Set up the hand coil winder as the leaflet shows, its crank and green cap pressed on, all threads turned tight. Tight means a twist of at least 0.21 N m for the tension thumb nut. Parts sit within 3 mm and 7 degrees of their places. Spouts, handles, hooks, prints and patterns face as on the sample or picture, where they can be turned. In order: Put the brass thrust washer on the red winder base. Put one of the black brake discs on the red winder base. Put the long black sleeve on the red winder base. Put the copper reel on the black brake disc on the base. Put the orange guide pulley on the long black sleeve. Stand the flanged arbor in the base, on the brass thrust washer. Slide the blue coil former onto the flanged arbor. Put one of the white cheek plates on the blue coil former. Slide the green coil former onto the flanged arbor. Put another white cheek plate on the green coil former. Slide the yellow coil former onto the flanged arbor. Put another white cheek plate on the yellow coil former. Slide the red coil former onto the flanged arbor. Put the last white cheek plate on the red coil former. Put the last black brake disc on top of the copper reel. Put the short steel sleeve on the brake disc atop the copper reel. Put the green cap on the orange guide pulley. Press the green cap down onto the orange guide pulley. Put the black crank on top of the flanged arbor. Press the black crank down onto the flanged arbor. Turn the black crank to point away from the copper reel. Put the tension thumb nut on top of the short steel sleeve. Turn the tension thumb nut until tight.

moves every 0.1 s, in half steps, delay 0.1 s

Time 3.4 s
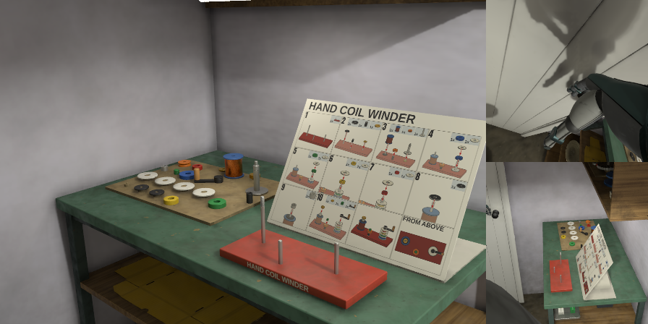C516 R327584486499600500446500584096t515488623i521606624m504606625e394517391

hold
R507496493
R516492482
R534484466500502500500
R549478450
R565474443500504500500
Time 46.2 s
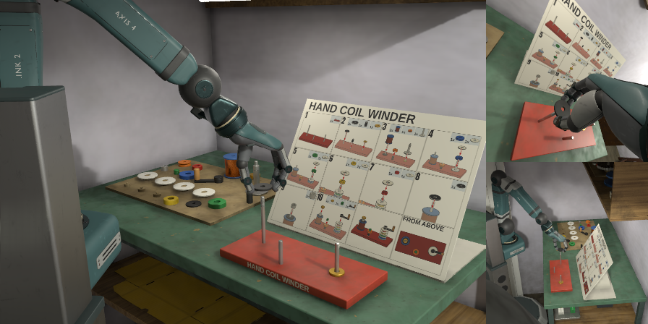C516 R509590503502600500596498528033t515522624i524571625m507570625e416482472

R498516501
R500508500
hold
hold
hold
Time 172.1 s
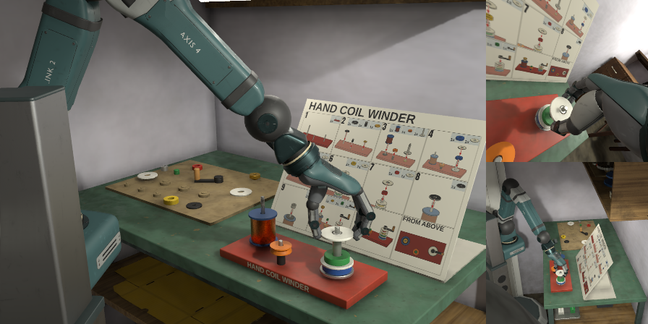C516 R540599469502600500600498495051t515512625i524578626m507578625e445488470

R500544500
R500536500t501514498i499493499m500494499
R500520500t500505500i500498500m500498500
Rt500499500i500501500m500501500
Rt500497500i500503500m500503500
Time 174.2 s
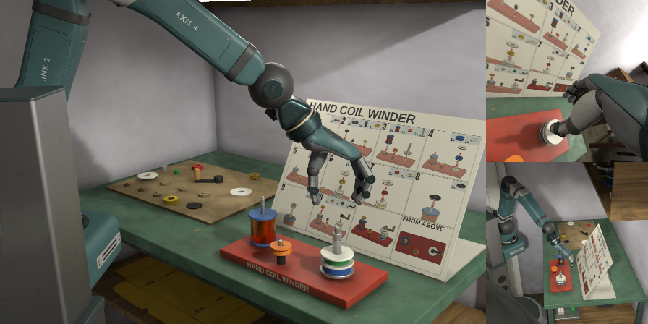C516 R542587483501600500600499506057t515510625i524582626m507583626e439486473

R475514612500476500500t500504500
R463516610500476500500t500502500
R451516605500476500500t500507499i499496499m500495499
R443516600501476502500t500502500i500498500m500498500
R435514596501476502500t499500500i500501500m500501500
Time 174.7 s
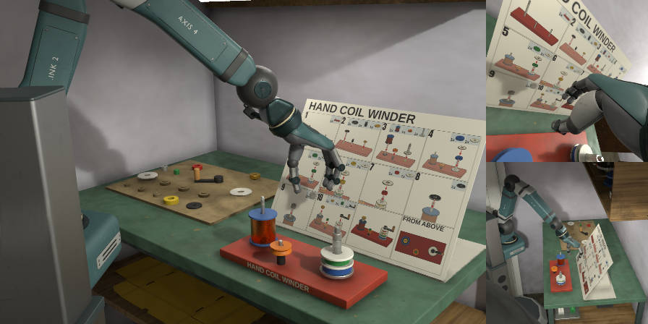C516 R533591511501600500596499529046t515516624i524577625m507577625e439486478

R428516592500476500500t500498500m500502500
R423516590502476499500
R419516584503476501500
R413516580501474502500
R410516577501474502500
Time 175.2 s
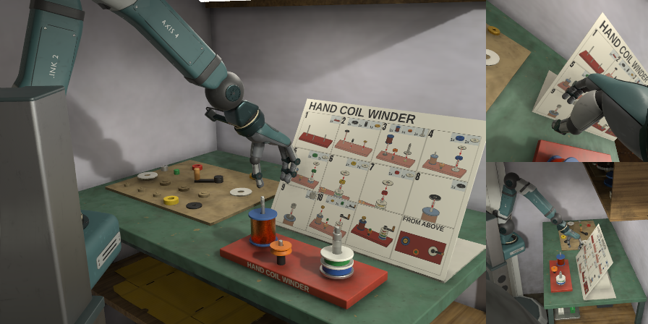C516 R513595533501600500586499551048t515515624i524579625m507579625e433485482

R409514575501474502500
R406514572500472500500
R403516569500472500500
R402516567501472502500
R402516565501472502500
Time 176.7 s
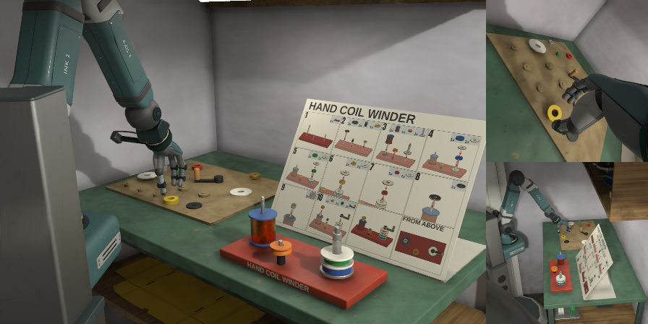C516 R453611573500600500539500592049t515515624i524579625m507579625e425487498

hold
hold
R500516500
R500532500t500505500i500495500m500495500
R500536500
R500530500t500505500i500495500m500495500
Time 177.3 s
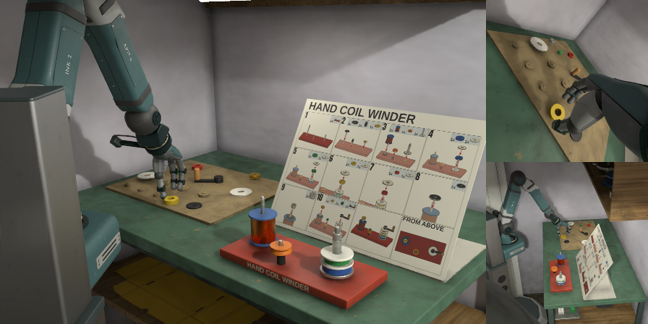C516 R453615573500600500539500592047t515516624i524578625m507578625e426488501

R500516500t500504500i500495500m500495500
Rt500504500i500495500m500495500
Ri500495500m500495500
Rt500499500i500495500m499500500
Rt499500500i500499500m500499500
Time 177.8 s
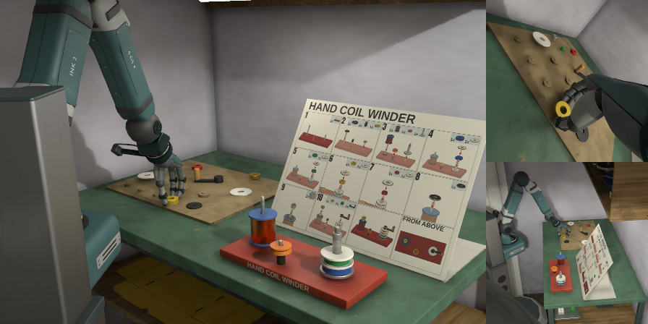C516 R453619573500600500539500592034t515521624i524570626m507570625e428490504

Rt500507499i500498499m500497499
Rt501514498i499496499m500494499
Rt501512498
Rt501511498i499494499m500494498
Rt501511498
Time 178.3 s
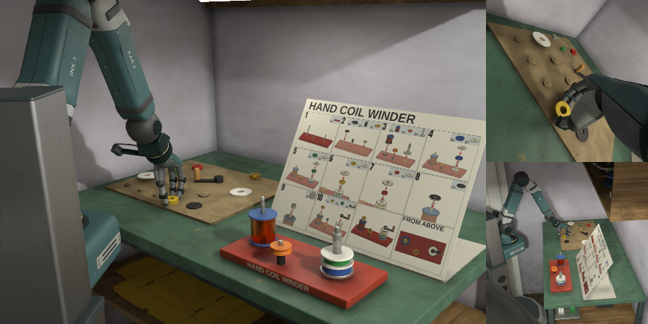C516 R453619573500600500539500592031t515523624i524569625m506569626e428490504

R500498500m500493498
R502484499t501512497
R505468496500502500500
R523456482500508500500t501513497i499494498
R545452466500514500500i499493498
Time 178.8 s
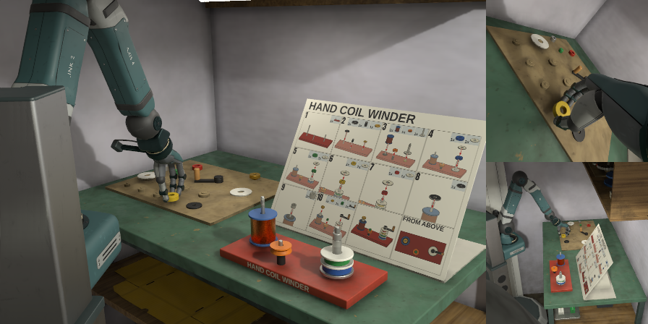C516 R453615573500600500540500592031t515523624i524569625m506569625e427488501

R568460452500522500500
R581470441500526500500t501514497m500493498
R588476434500528500500t502516496i499492498m500492497
R591478431500530500500
R590478429498530501500
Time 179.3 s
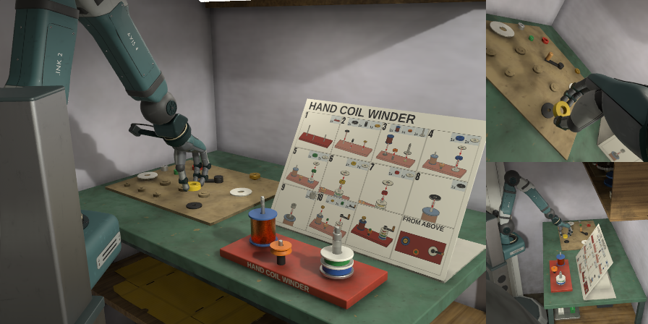C516 R471605560500600501558500581031t515523624i524568625m507569625e425484488

R590478429497530499500
R591478425499530498500
R590478423499530498500
R588478422497528499500
R587478420497528499500
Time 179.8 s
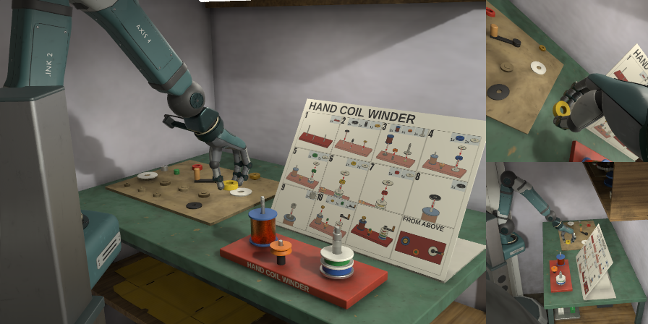C516 R496598539499600500580500560030t516523624i524568625m507569625e426483480

R582478419499528498500
R581478416499528498500
R579478414499528498500
R577478410498526501500
R574478407498526501500
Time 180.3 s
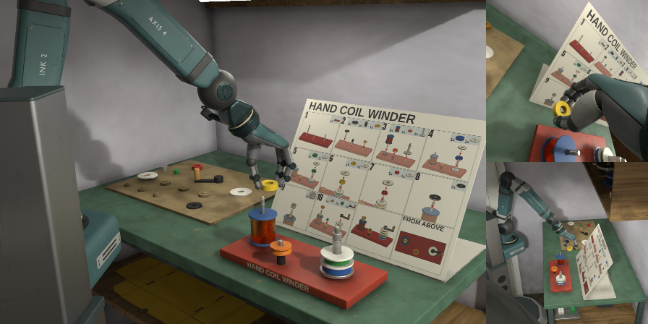C516 R515593520500600501592500540030t516523624i524568625m507569625e428483478

R569478405499526498500
R562478403499524498500
R557478400499524498500
R551478396499524498500
R542478393498524501500
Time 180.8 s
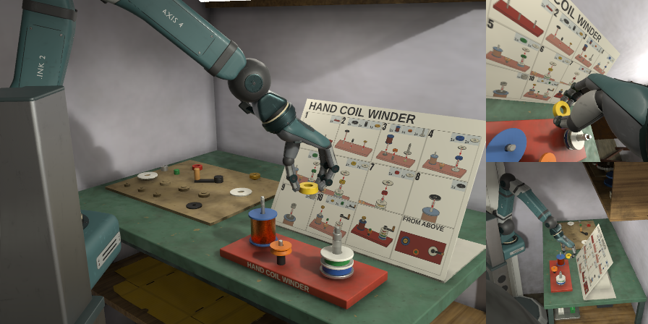C516 R532586496500600500599500517030t516523624i524568625m507569625e433484475

R530482395498524501500
R520486403499522498500
R511496427499516498500
R504506454498508501500
R501508477498504501500
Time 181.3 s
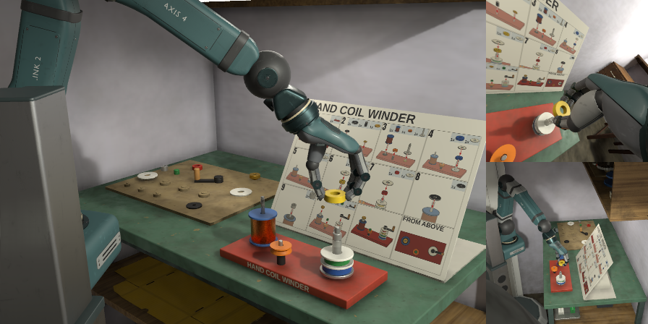C516 R540583471500600501600500496030t516523624i524568625m507569625e435485471

hold
hold
hold
hold
R502522499t500516496
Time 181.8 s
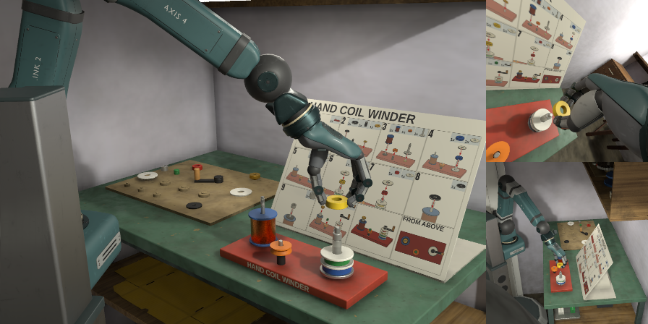C516 R540583469500600500600500495030t516523624i524568625m507569625e436485470

R502542499
R502552499
R502550499
R500538500
R500526500
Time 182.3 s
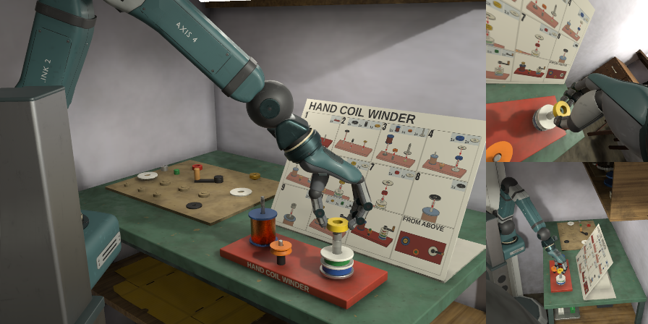C516 R540595469500600500600500495030t515523624i524568625m507569625e442487470

R500530500
R500538500
R500538500
R500532500t501512498i499494499m499494498
R500520500t500504500i500498500m500498500
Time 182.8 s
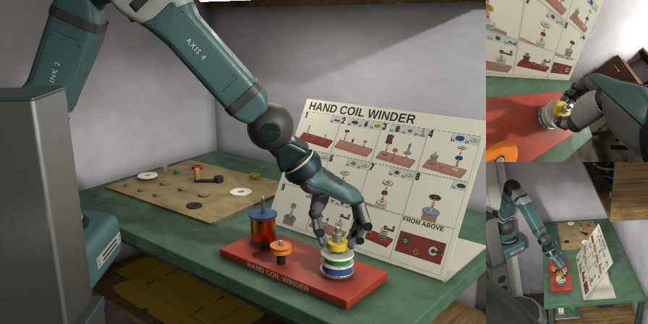C516 R540604469500600500600500495030t515523624i524568625m507569625e448489470

R500506500t500499500i500501500m500501500
Rt500497500i500503500m501504500
Rt500496500i500505500m500505500
Rt500493500i500509500m500509500
Rt500496500i500507500m500506500
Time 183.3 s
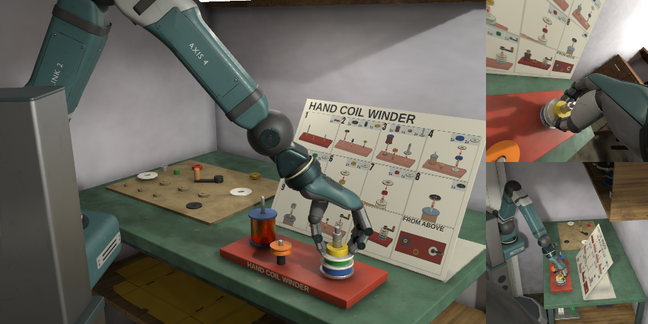C516 R540605469500600500600500495039t515519624i524572625m507573625e450490470

Rm500505500
Rm500501500
hold
Rm500499500
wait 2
R500482500
R500460500
R500434500
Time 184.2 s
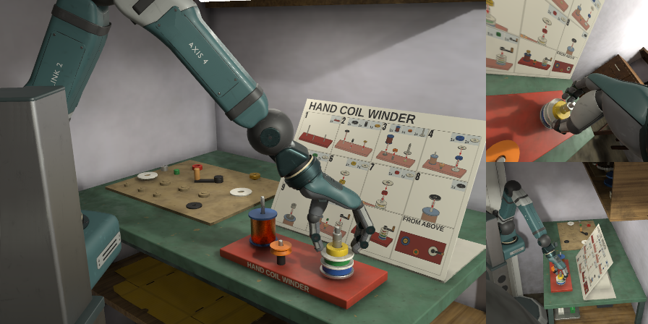C516 R540604469500600500600500495047t515516624i524578625m507578625e448489470

R499422504t500494500i500506500m500506500
R503432516500496500500t500489500i500511500m500511500
R508456529500492500500
R510482554500488500500
R505498578500482500500
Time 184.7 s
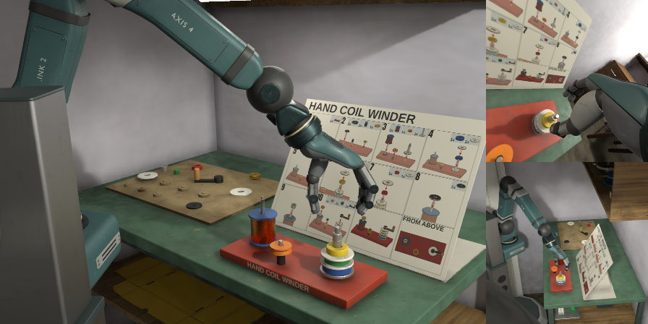C516 R541587474500600500600500499067t515506624i524588625m507588625e439486472

R493506597500478500500
R479508606502478499500
R465510609502476499500
R456510606500476500500
R449510604500476500500
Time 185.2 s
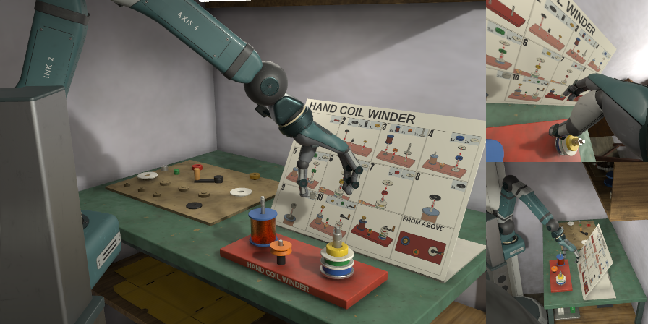C516 R538588497500600500598500518069t515505624i524589625m507589625e438486476

R444512601502476499500
R438512599502474499500
R436510598500474500500
R431512597501474502500
R431512595503474501500
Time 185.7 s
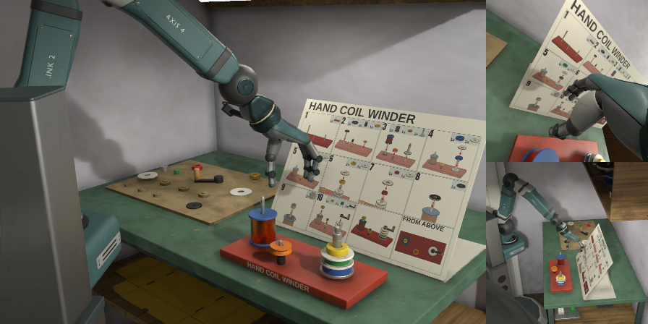C516 R523591523501600500591499541069t515505624i524589625m507589625e433485480

R430512593502474499500
R428510592502474499500
R423512591501474502500
R421512592501472502500
R423512590500472500500
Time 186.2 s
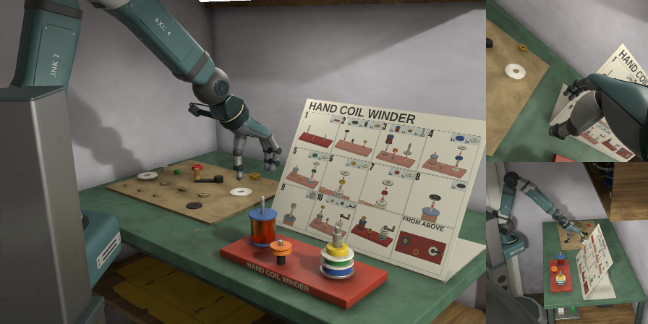C516 R504594547501600500578499562069t515505624i524589625m507589625e430485485

R420512588503474501500
R419512586503474501500
R418512587501474502500
R418512587501474502500
R417510585502474499500
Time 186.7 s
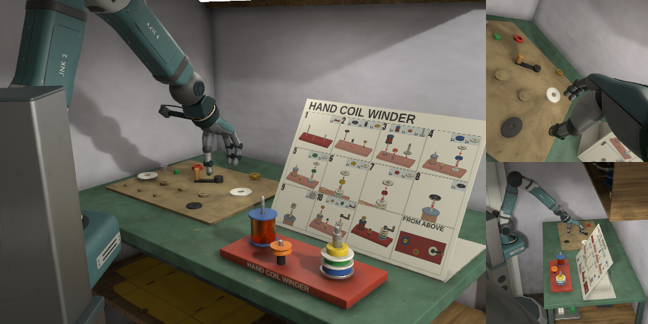C516 R484597570501600500560499580069t515505624i524589625m507589625e429486492

R416512583502474499500
R416512583503476501500
R416512581503478501500
R416510581501478502500
R415510579501478502500
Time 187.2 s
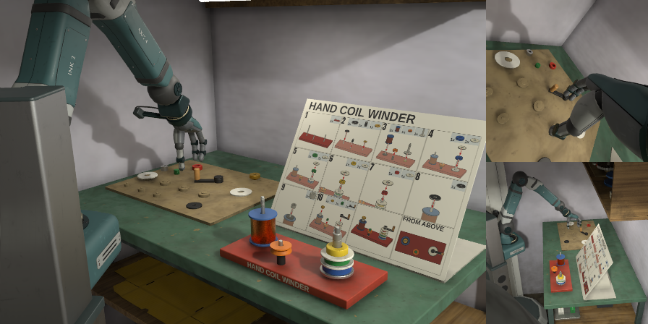C516 R463600592501600501540499592069t515505624i524589625m507589625e428489503

R413512580502478499500
R413514580502480499500
R416514577501482502500
R421520571501484502500
R430530562502484499500
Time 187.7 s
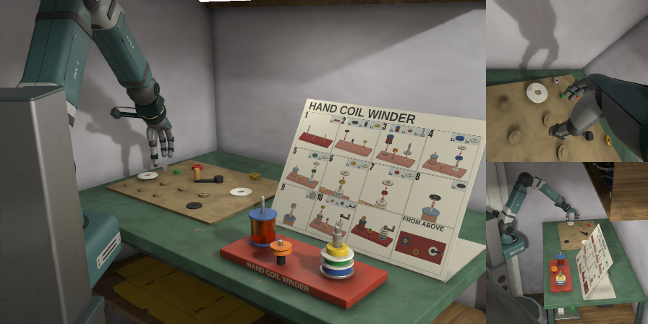C516 R441604613500600501521499598069t515505624i524589625m507589625e424495517

R453534541502490499500
R475532521
R489518506
hold
R498500501
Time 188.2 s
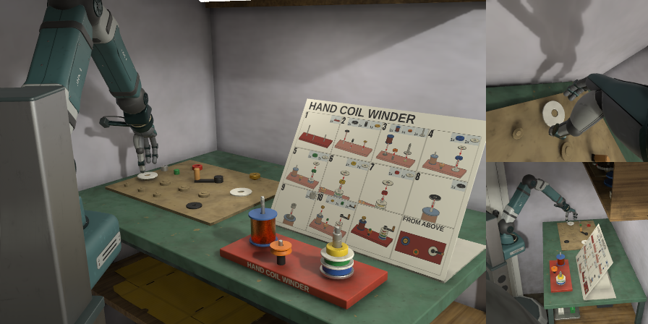C516 R430611623500600501513499599069t515505624i524589625m507589625e421502526

R500500500500500500500
R500500500
hold
R500502500
R500516500
R500530500t500506500i500495500m500495500
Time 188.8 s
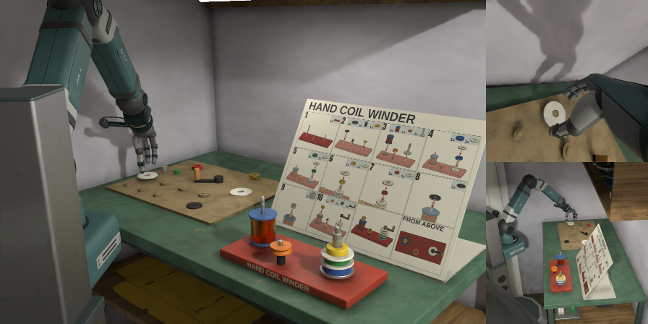C516 R430612623500600501513499599069t515505624i524589625m507589625e421502526

R500534500
R500530500i500495500m500495500
R499516498t500504500i500495500m500495500
Rt500504500i500495500m500495500
R500500500t500504500i500495500m500495500
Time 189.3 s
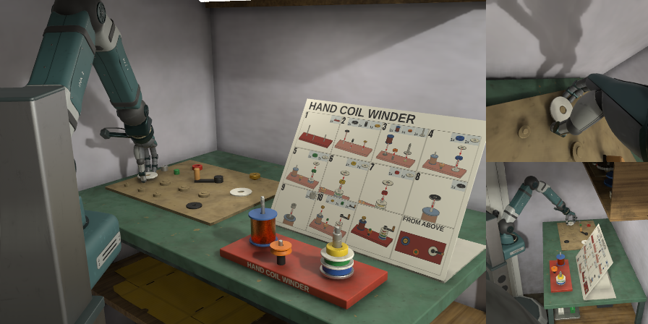C516 R430619623500600501513499599056t515511624i524582625m507582625e421505530

Rt500499500i500495500m500499500
Rt500502500i499499500m500499500
Rt501510499i499497500m500496499
Rt501518498i499494499m500493498
Rt501518498i499492499m500492498
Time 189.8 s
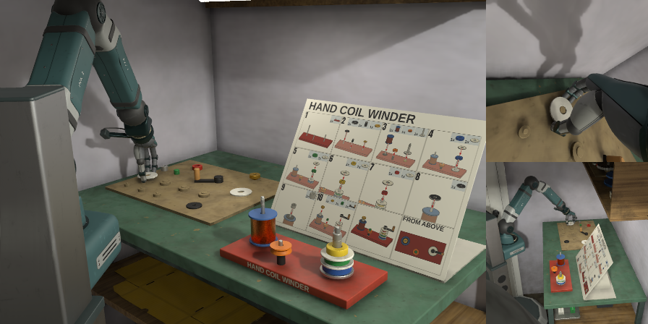C516 R430619623500600501513499599052t515512624i524580626m507580625e421505530

Rt501518498i499490499m500490498
hold
R500496500
R500484500
R505468496
R520458483500504500500
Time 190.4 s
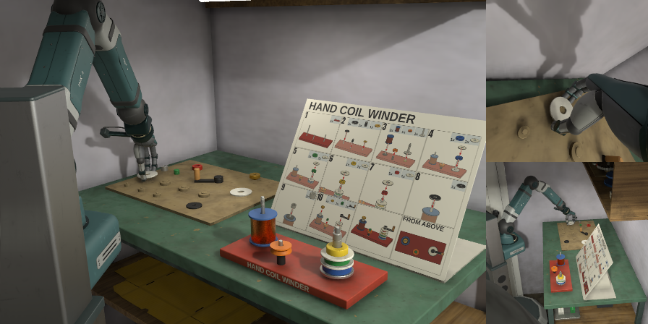C516 R430617623500600501513499599051t515513624i524579626m507579625e421505529

R536456469500508500500
R558464453500512500500
R574476439500516500500
R581482433500518500500
R584482429500520500500
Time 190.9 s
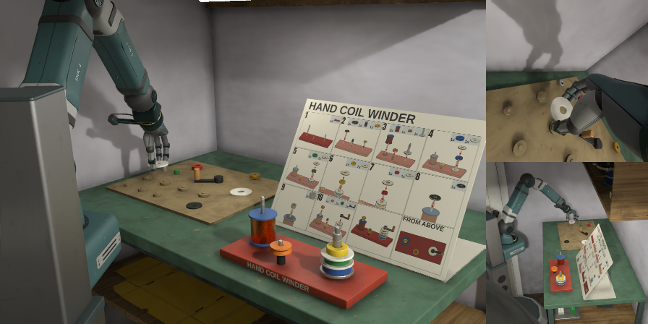C516 R441607613500600502522498597051t515513624i524579626m507579625e424497518

R583482426498520501500
R582484424497520499500
R582484424499520498500
R579482422500522500500
R579482421500524500500
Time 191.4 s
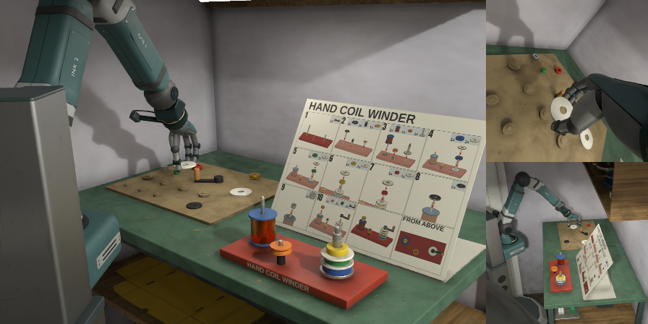C516 R463603593501600502540498591051t515513624i524579626m507579625e428490505

R578482419498522501500
R576482419497522499500
R575482416499524498500
R574482414500526500500
R572482412498526501500
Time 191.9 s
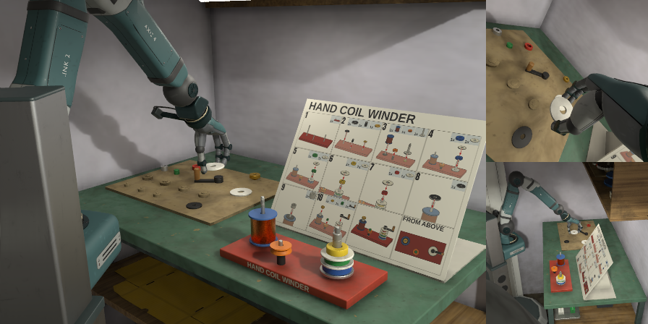C516 R482598571501600502560498580051t515513624i524579626m507579625e429486493

R569484411498526501500
R569482411499526498500t500519497
R568482407499526498500
R565482406497526499500
R563484407498526501500
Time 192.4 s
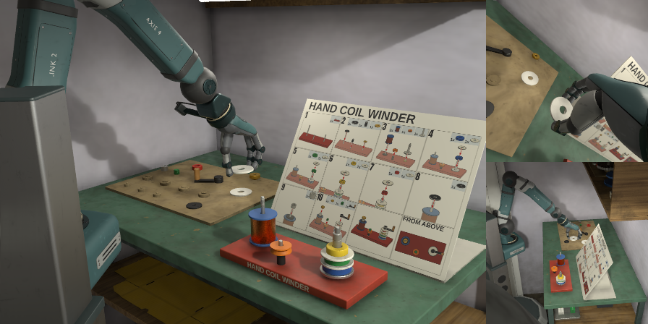C516 R500593548501600502578498563051t515513624i524579626m507579625e428484483

R563482405500528500500
R562482401499528498500
R559482400497526499500
R557482400498526501500
R556482399498528501500
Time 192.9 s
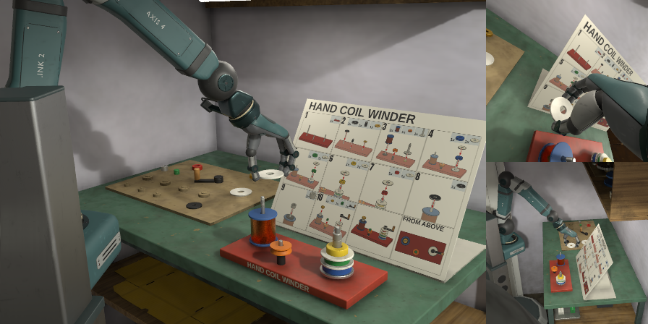C516 R515588523501600501591498541051t514513624i524579626m507579625e426483477

R554482397499526498500
R551482396499526498500
R550482397498526501500
R547482395498526501500
R544482394499524498500
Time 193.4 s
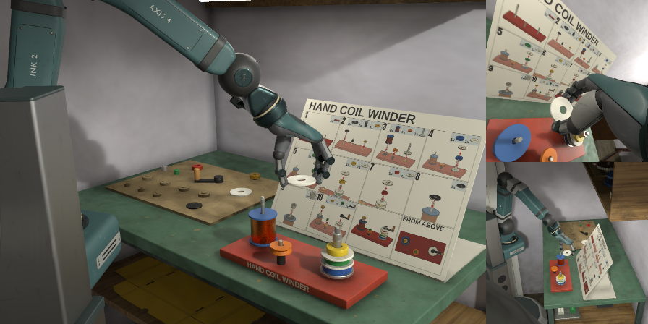C516 R529584497501600501598499517051t514513624i524579626m507579625e428483474

R543484395499524498500
R536496408498520501500
R529508425498516501500t502518498
R519520449499510498500
R508526474499504498500
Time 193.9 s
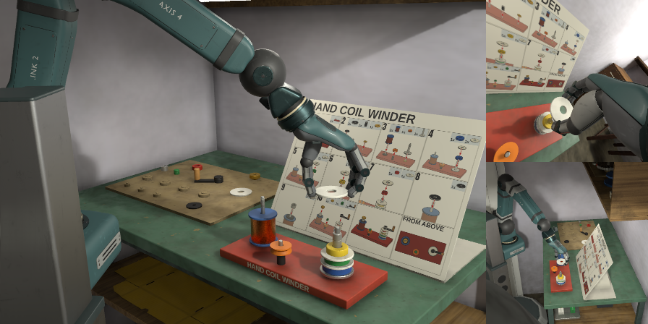C516 R539582471501600500600499496051t514513624i524579626m507579625e435484471

R502516489
hold
R499500498
R500500500500500500500
hold
